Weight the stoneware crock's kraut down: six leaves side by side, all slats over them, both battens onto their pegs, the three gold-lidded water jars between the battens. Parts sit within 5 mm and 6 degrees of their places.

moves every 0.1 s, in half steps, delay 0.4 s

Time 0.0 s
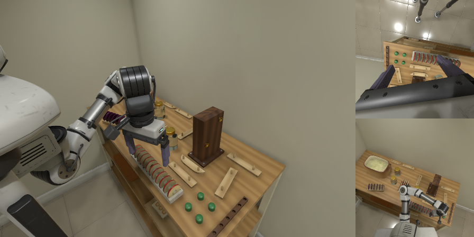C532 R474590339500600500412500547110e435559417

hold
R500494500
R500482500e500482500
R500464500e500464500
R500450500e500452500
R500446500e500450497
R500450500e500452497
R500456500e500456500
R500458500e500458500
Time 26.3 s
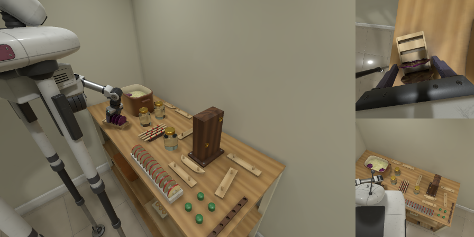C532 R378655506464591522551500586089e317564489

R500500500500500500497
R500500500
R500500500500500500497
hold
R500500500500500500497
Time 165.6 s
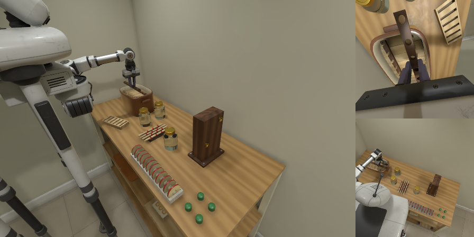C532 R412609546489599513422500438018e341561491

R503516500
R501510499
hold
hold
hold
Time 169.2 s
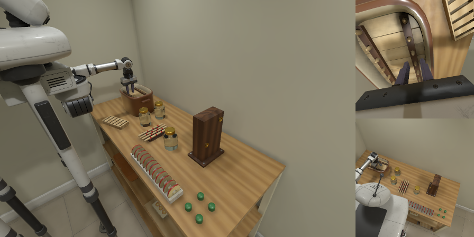C532 R406622549490599513424501435028e337568490

R572502389494430489500
R570514391493436490500
R566522395493444490500
R560532408494460495500
R549538426496474496500
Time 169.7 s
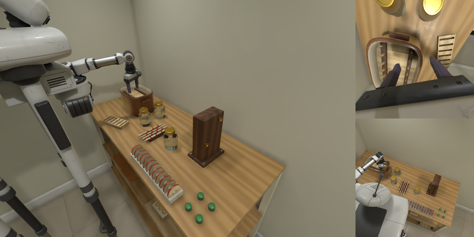C532 R420611526495600507462504408077e339561490

R532542450
R519540471
R509532487
R504522496
R499514499
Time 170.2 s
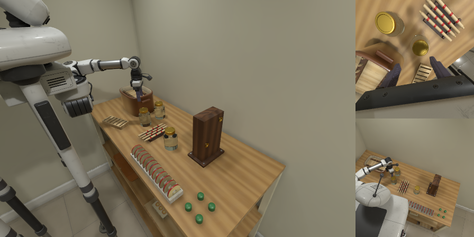C532 R435616502499600501503501400077e345561493

R499508501
R499504501
hold
hold
hold
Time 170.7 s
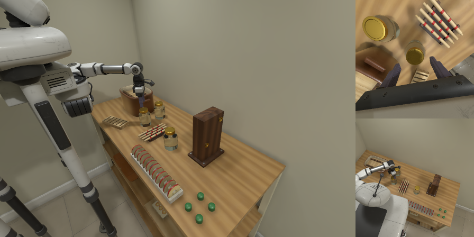C532 R437624498500600500505500400077e347565495

R500518500
R499540499
R499554499e499536504
R500554500e499538504
R500542500e500526503
R500526500500500500460e501510501
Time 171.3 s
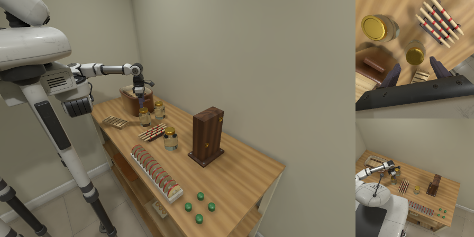C532 R437625498500600500505500400077e347565495

R500512500500500500460
R500506500501500499460
R500504500501500499460
R499502501500500500460
R499502501500500500490
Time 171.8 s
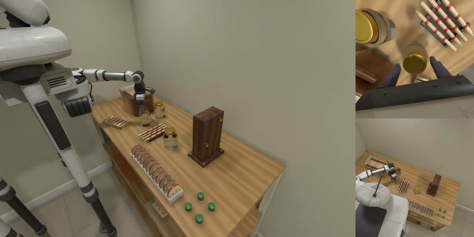C532 R437636498500600500505500400077e347572496

R500502500500500500490
R500502500500500500490
hold
hold
hold
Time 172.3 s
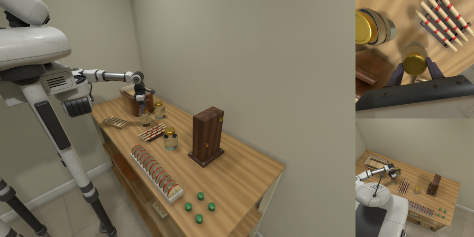C532 R437637498501600500505500400058e346572496

hold
R500480500
R499454501500498500500
R499418504500492500500
R495388509500486500500
R491370519500476500500
R486366533503464500500
R478370548503454500500
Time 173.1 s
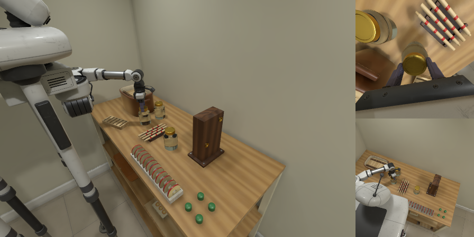C532 R437632498501600500505500400058e346570495

R470378562501448499500
R462390577500444500500
R457404591501440501500
R452418603501436501500
R448432610501436499500
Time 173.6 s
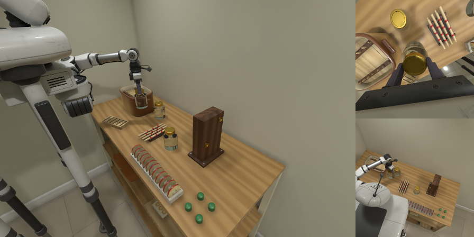C532 R433601506500600500533500406058e345554492

R444446614501436499500
R443460619501438501500
R442476623501442501500
R440488624501446501500
R440504624503454500500
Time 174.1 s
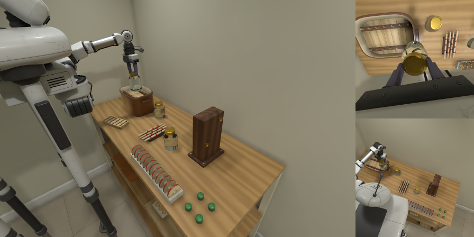C532 R421579533500600500580500440058e345542487

R443518621503460500500
R449538608500474500500
R457552591500484500500
R470558562
R483554536
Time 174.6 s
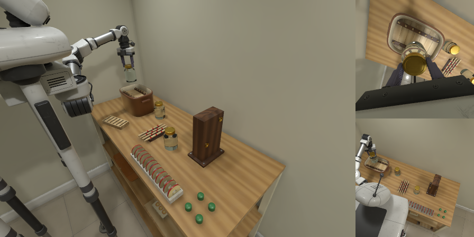C532 R408577561500600500597500477058e353541491

R495540514
R499526504
R501514499
R500506497
R500500500
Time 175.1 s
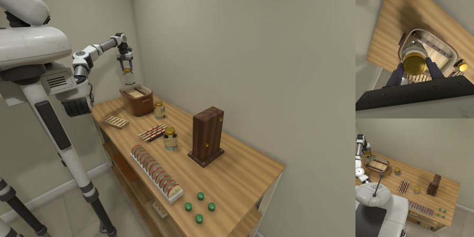C532 R400590578500600500599500488058e362550497

hold
hold
hold
hold
hold
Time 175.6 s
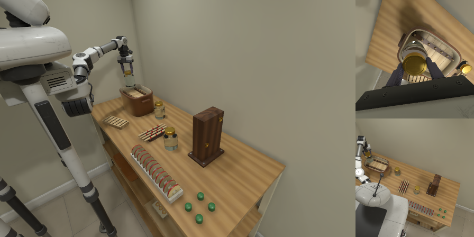C532 R400594579500600500599500488058e362552498

R500494497
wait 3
R498512496
R497530494
R497542494
R500538497
R501530499
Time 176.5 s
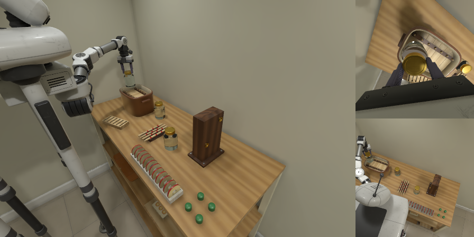C532 R400594578500600500599500488058e361552498

R499522499
R499516499
R500510500
R501504499
hold
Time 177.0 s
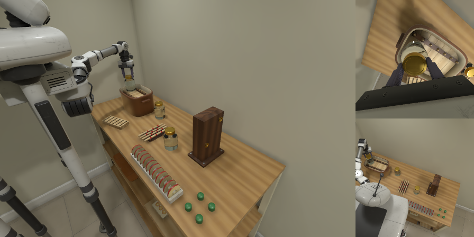C532 R400603578500600500599500488058e358556498

hold
hold
hold
R500498500500500500511
hold
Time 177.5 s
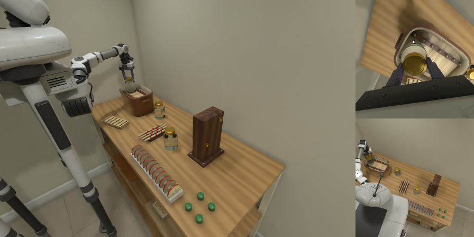C532 R400606578500600501599500487058e357557498

hold
hold
hold
hold
hold
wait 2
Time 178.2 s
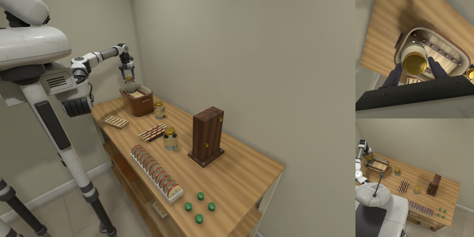C532 R400606578500600501599500488069e357557498

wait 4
R500480500
R501458499
R511444491500502500500
R525450479500506500500
R553470454500514500500
R578490430500524500504
R597508412500536500500
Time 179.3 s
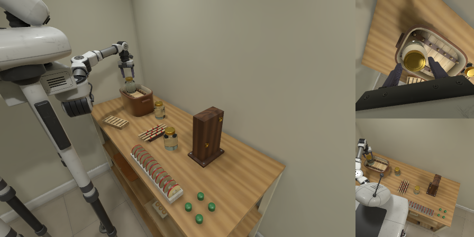C532 R400599577500600501599500487069e358554497

R602518409500544500508
R602528406499550501500e503514506
R602534409497554500500e510522509
R602538409499556499500e522520515
R601542411499554499500
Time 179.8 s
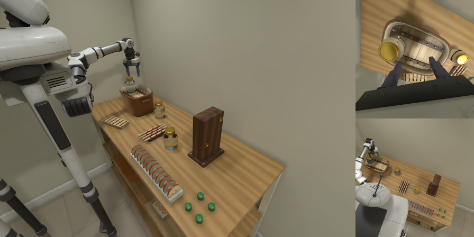C532 R416596562500600501595500468077e356551496

R599546409500550500500
R595552414499544499500
R589554421499532499500
R578556430499522499500
R557554447
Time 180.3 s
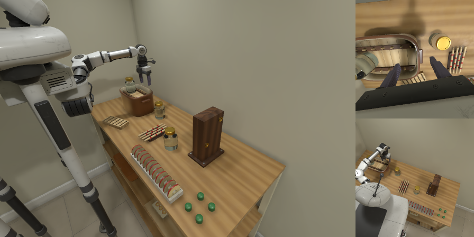C532 R441605539500600501571501429077e360554498

R537550466500504500500
R518538484
R507526495
R501516499
R500510500
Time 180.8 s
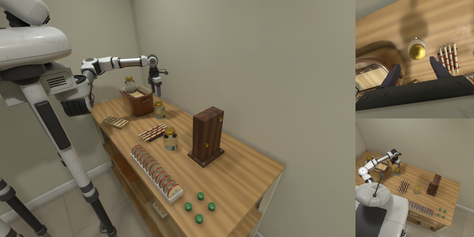C532 R460619522500600500554500416077e370560502

hold
hold
R499500501
hold
hold
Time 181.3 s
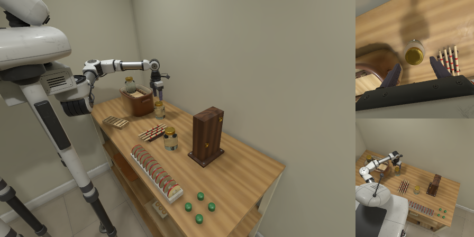C532 R462624520500600500554500416077e372563503

hold
R500518500
R499538501
R499554501
R500554500
R500542500
R500526500499500499460
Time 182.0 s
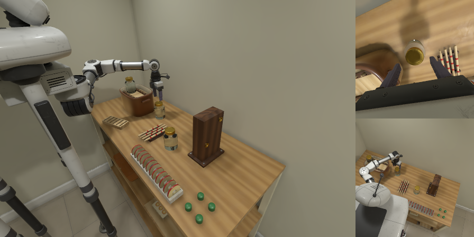C532 R461626521500600500554500416077e372564503

R500512500500500500460
R500506500500500500460
R500502500
hold
R500500500500500500460
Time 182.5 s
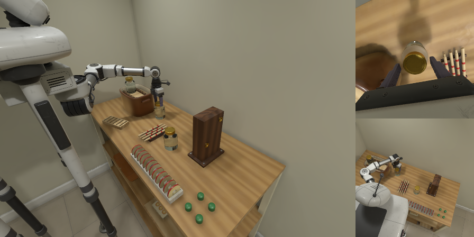C532 R461636521500600500554500416077e372569504

R500500500500500500490
R500500500500500500490
R499500501500500500490
hold
hold
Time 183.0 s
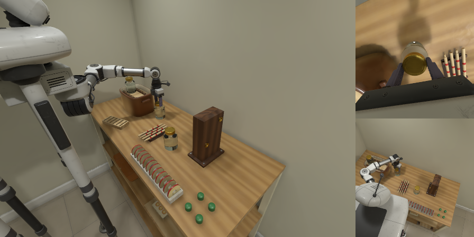C532 R461637521500600500554500416057e372569504

hold
R500480500
R500458500
R501434501
R500418500500502500500
R499402501500510500500
R494386503500522500500
R485374511501540499500
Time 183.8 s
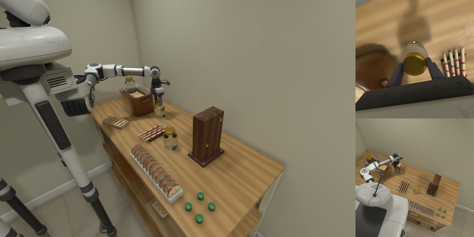C532 R461634521500600500554500416057e372567503

R475368518501554499500
R462370530500566500500e485466486
R451378542500574500500e484474488
R433396555500580500500e475480488
R418414566499582499500e470484489
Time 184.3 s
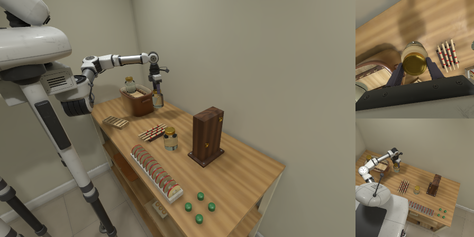C532 R460610522500600500541500409057e372556501

R404442575499580499500e464486486
R400466582500576500500e461480480
R398492585501570501500e460496485
R399510584500560500500e466514493
R407532575500544500500e467528497
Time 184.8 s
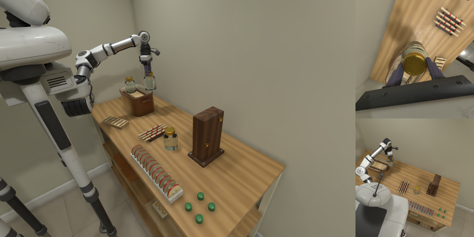C532 R446582533500600499479499402057e367549498

R421544563500528500500e472528498
R447548543e479516497
R469544525500504500500e484502494
R486534512e491498495
R494522503
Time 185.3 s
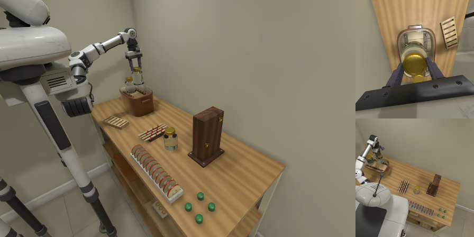C532 R422582554500600500431500428057e358550496

R499512499
R501506499
hold
hold
hold
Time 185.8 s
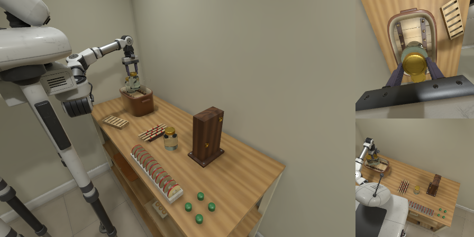C532 R414593561500600500426500432057e354553495

hold
hold
R499494499
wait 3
R497512503
R495528509
R493540507
R496538504
R497532500
